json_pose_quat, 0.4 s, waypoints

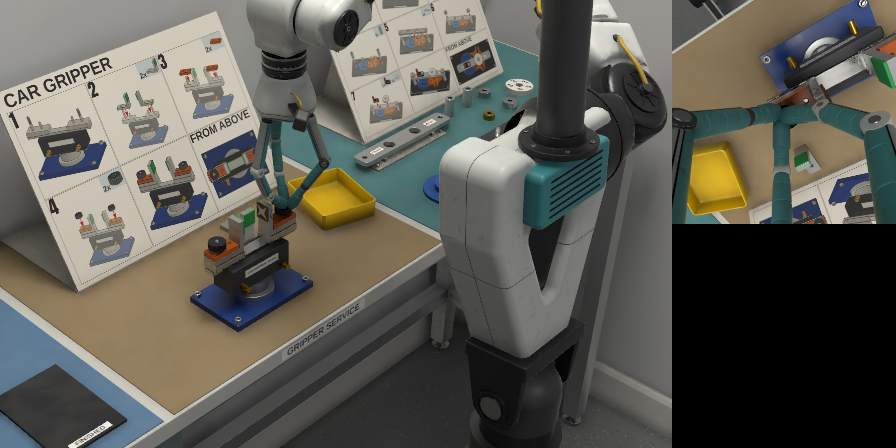R 403 30 132, 0 0 -100, 86 52 0, 0, tips 0 -9 198, 3 1 196, -7 1 197. Camera -554 968 976, 56 -62 -55, -73 -69 2
{"arm": {"position": [0.403, 0.030, 0.132], "rotation": [0.000, -0.492, -0.871, 0.001], "gripper": 0.000, "thumb": [0.000, -0.009, 0.198], "index": [0.003, 0.001, 0.196], "middle": [-0.007, 0.001, 0.197]}}

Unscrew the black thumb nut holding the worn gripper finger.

{"arm": {"position": [0.406, 0.030, 0.127], "rotation": [0.000, 0.048, -0.999, 0.001], "thumb": [0.000, 0.001, 0.195], "index": [-0.003, -0.002, 0.194], "middle": [0.003, -0.003, 0.193]}}
